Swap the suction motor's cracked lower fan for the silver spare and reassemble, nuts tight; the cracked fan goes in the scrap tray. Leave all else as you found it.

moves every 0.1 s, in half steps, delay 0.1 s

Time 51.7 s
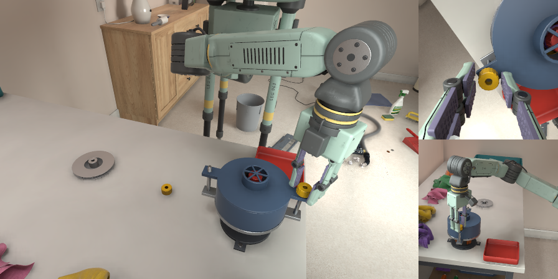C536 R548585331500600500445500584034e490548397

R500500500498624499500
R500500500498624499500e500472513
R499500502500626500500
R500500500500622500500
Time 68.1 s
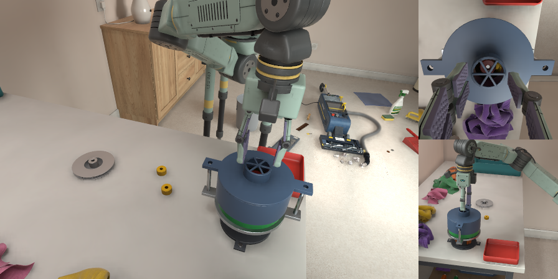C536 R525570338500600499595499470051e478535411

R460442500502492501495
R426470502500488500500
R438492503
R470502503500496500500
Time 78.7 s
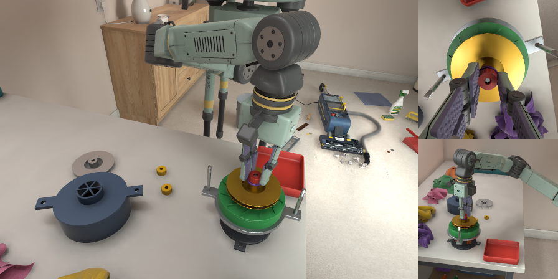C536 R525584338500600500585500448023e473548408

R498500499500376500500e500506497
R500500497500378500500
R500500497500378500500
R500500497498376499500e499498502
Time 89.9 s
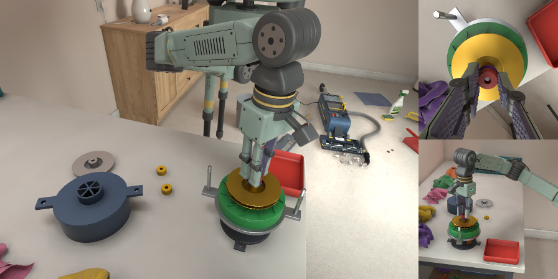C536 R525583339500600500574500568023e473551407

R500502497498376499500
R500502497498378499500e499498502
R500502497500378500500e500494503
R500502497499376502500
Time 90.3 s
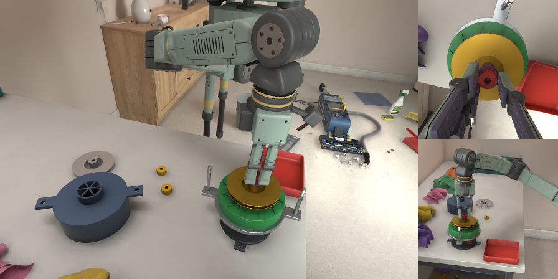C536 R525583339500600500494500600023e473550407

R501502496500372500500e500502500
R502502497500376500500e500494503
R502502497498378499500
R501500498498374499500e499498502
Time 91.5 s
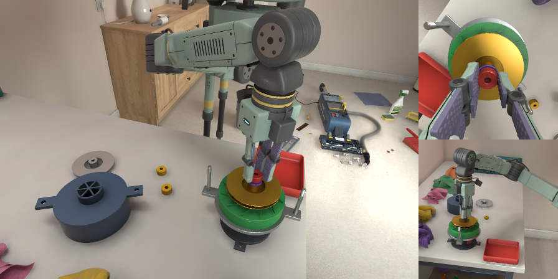C536 R525583338500600500410500457023e473552406

R501502498500542500500
R500500500500582500500
R499498502498608499500
R500500500498622499500
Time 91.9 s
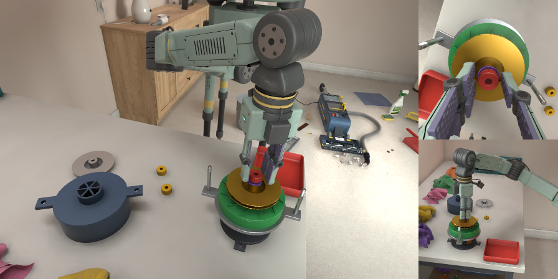C536 R525583338500600500400500495034e474550406

R500500500500624500500
R500500500501622498500e505468514
R500500500500624500500
R500498500500622500500
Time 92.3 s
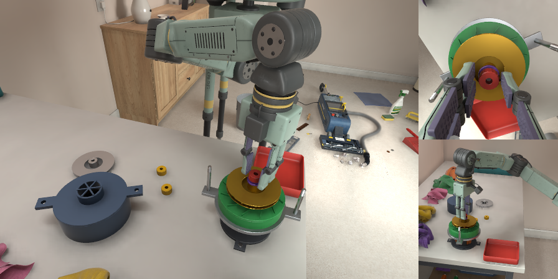C536 R525583338500600500433500574034e474545409

R500498500498626499500
R500500500498624499500e498496503
R500500500500626500500
R500502500501624498500e500504497
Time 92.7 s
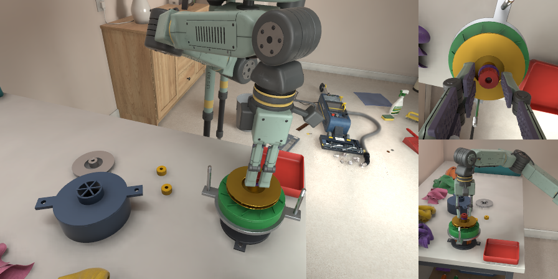C536 R525583338500600500516500599034e475540411

R500500500500624500500e499500502
R500500500500626500500e498504499
R500500500500624500500e500500500
R500500500498624499500e500496503
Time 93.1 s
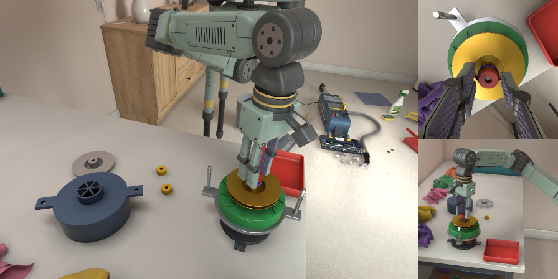C536 R525583338500600500587500549034e475540411

R500500500500624500500e499502502
R500500500500624500500
R500500500500624500500e498504499
R500500500500624500500
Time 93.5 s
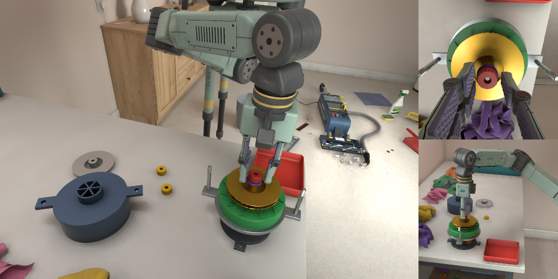C536 R525583338500600500592500462034e475540411

R500500500500624500500e498508496
R500500500500622500500
R500500500500616500500e498504499
R500500500500596500486e497508498
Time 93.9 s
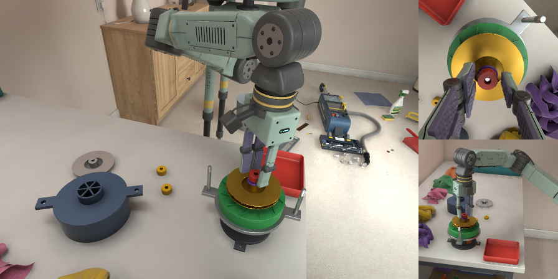C536 R525583338500600500529500404034e475540411

R500500500500524500500
R500500500500442500500
R500500500500394500500
R501500498500380500500
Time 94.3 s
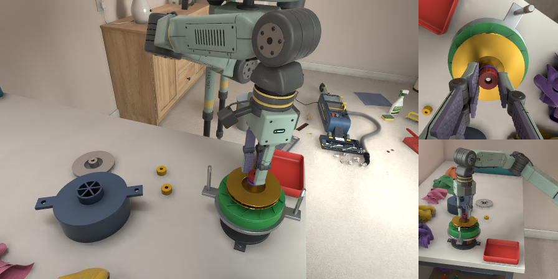C536 R525583338500600500528500404024e474543410

R501500498500374500500
R500500497500376500495
R500500497500374500500
R501500498500374500500
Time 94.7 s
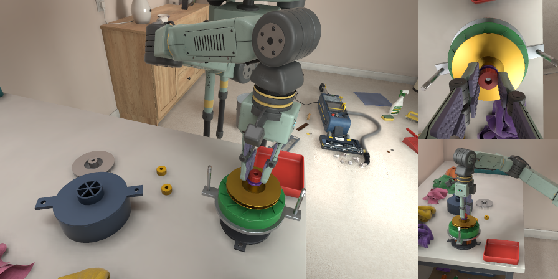C536 R525583338500600500593500463024e473547408

R501498498500376500500e501504498
R501498498500374500500
R501498498498374499500e500500500
R501498498498376499500e500492503
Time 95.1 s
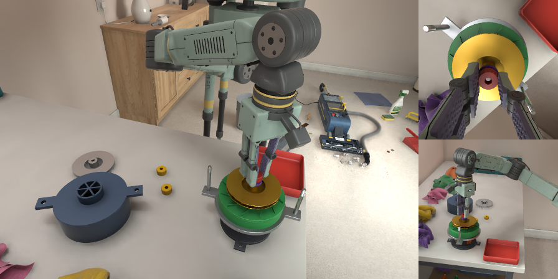C536 R525583338500600500587500549023e473550407

R501498498500376500500
R501498498500374500500e500506497
R501498498500376500500e500494503
R501498498500376500500
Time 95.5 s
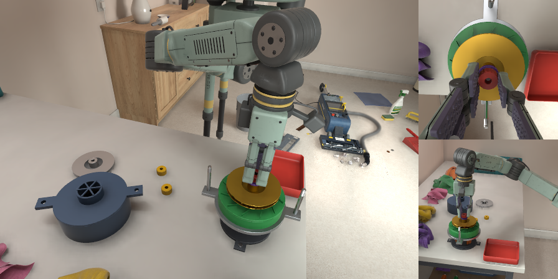C536 R525583338500600500516500599023e473550407

R501498498500374500500e500500500
R501496498500374500500e502494501
R501496498500374500500
R501496498500374500500e502504497
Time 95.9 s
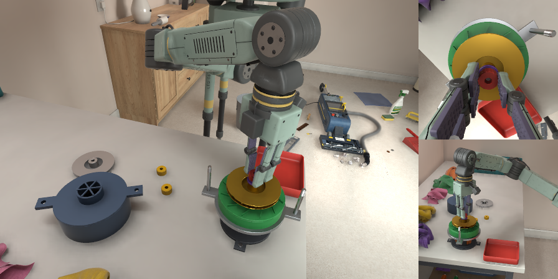C536 R525583338500600500433500574023e473550407

R501494498500374500500e502494501
R500496500500378500500
R500498500500384500500
R500500500500396500500
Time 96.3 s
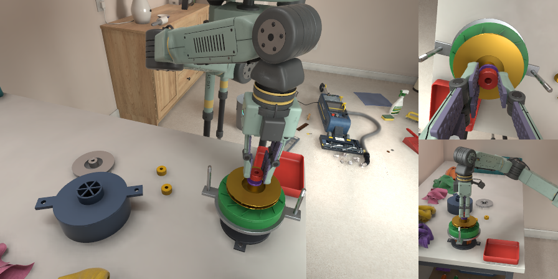C536 R525582338500600500400500494023e473550407

R500500500500436500500
R500500500
hold
hold
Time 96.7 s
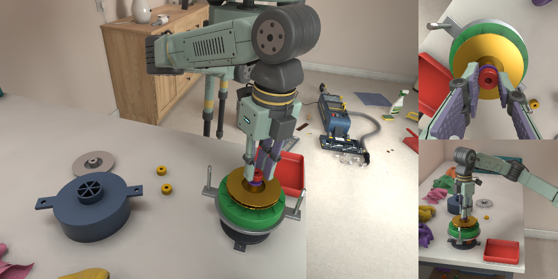C536 R525582338500600500410500457023e473553406

R500484500500508500500
R498468503500516500500
R480462520500524500500
R457470540499528502500
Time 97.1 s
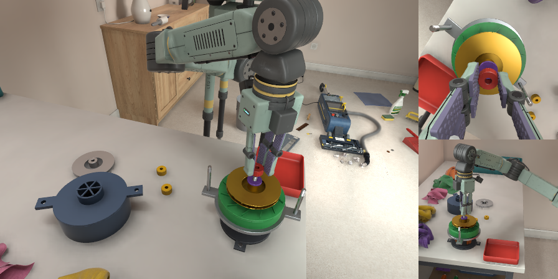C536 R525578339500600500407500464023e474551406

R427494567500530500500
R407520587500530500500e413492602
R400550593503530500500e411496621
R405570589503532500500e421516615
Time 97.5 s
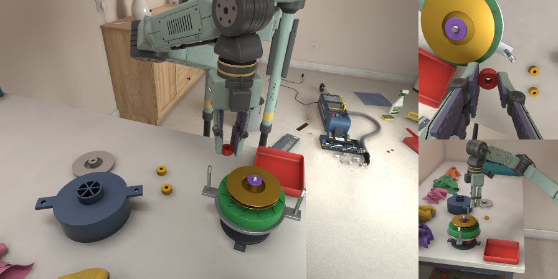C536 R509578353500600498401499485023e461549420

R417596577503532500500e429546601
R432610564501530498500e445552586
R452612544503530500500e459550567
R468606529501532498500e473550542
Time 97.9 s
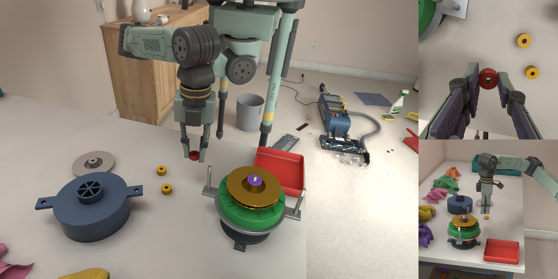C536 R492599369500600499400500508023e446555442

R485586514500530500500
R492568507500530500500
R498540503500526500500
R500520500500520500500
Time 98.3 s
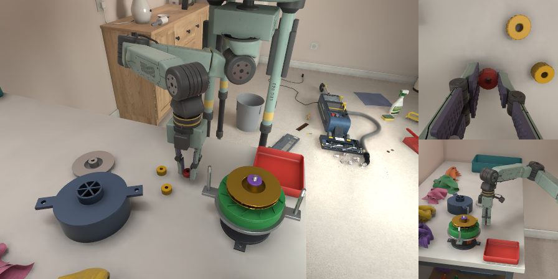C536 R489616371500600500404500529023e442564448

R500508500500510500500
R500502500500504500517
hold
hold
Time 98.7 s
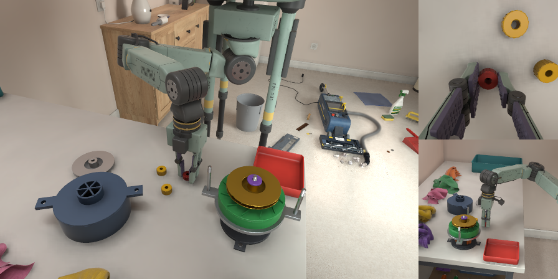C536 R489617371500600500407500536026e442565448

hold
hold
hold
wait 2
R500480500
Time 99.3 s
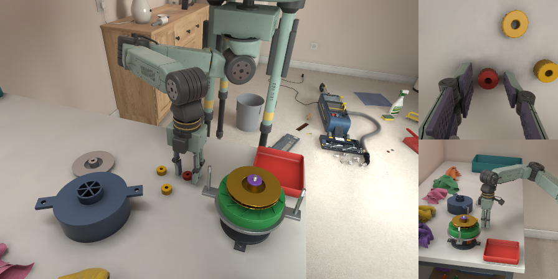C536 R489617371500600500407500536041e442565448

R503452500500500500504
R508410493
R516382485
R535372466
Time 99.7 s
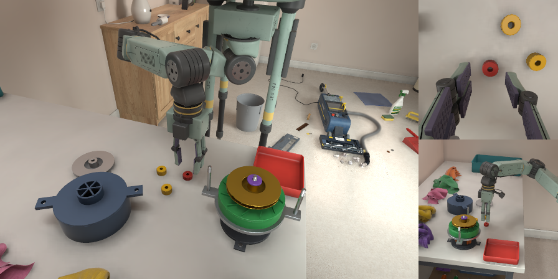C536 R490604371500600500407500536045e443560448

R558376446
R580396427
R595418414
R601450406
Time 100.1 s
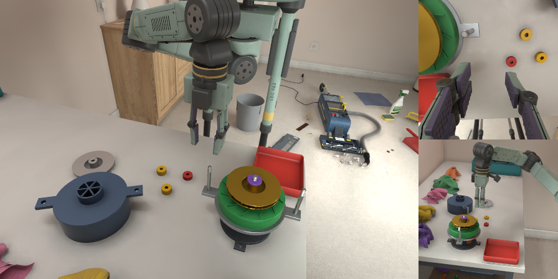C536 R503580359500600500407500536045e453546434

R602476404
R586506419
R563530440
R531544468
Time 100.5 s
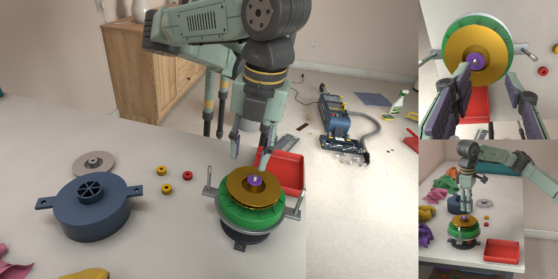C536 R522577341500600501407500536045e472541413

R512546487
R501536498
R500524500
hold
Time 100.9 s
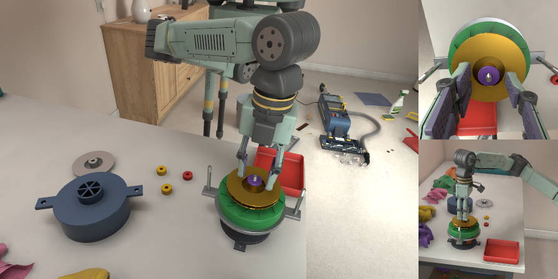C536 R525585338500600500407500536045e474545409

hold
hold
R498502499500500500491
R497502500500500500479
hold
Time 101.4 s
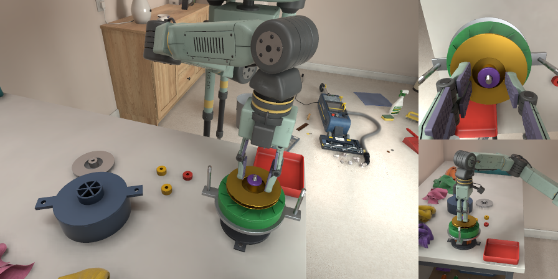C536 R525586338500600500407500536043e473546409

hold
hold
hold
R500500500500500500495
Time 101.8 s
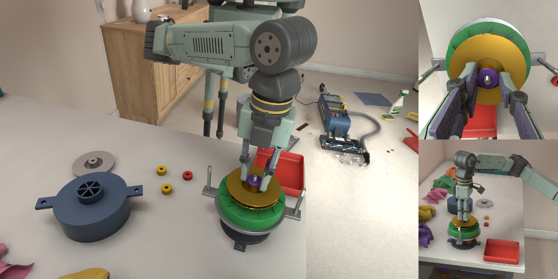C536 R525586338500600500407500536028e473546409

R500494500
R500466500e510478503
R497436500
R482432507
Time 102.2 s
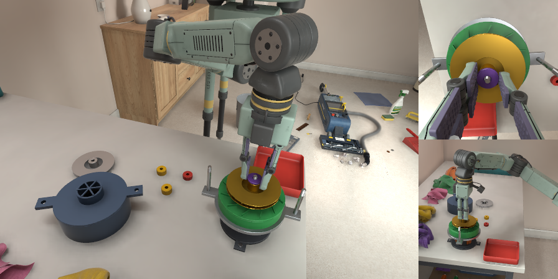C536 R525583338500600500407500536027e474544410

R462448517
R428484533
R401514545
R386538552
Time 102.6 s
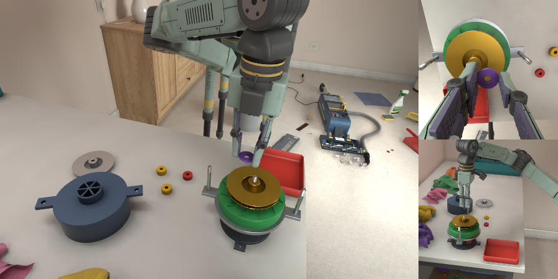C536 R517573342500600499407500536027e471540415

R386550552
R385562553
R387568550
R391572548e447540580
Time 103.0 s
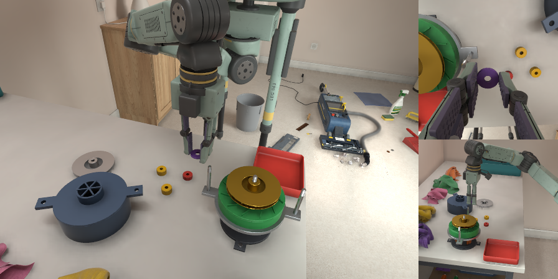C536 R493583353500600499407501536027e454547431

R397574547
R401576545
R406580542
R418578536
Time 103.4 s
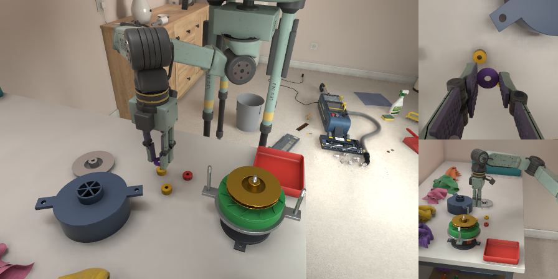C536 R471598363500600500407500536027e444557447

R437570530
R457560520
R473550512
R488534503
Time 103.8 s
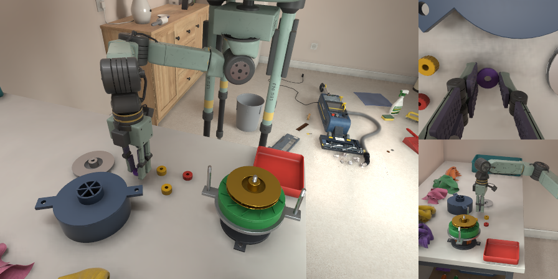C536 R457613369500600500407500536027e440566457

R496520502
hold
R500502500500500500517
hold
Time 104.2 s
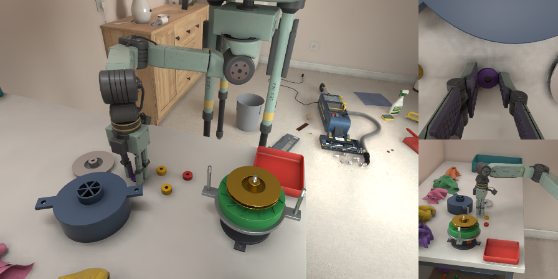C536 R455618370500600500407500536027e439568458

hold
hold
hold
hold
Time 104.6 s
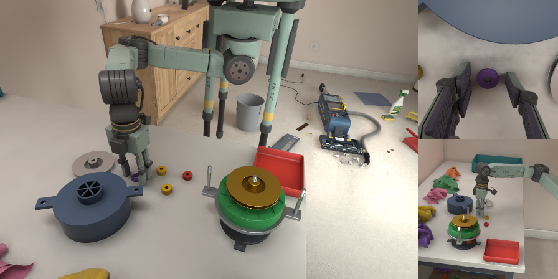C536 R455618370500600500407500536045e439568458

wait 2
R500476500
R504448498500500500494
R522420491
R544406481
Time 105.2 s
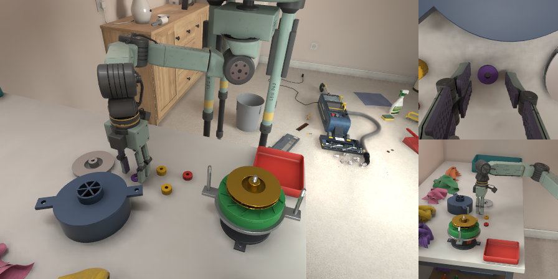C536 R455613370500600500407500536044e440565458

R571402469
R590412460
R603422453
R607430451
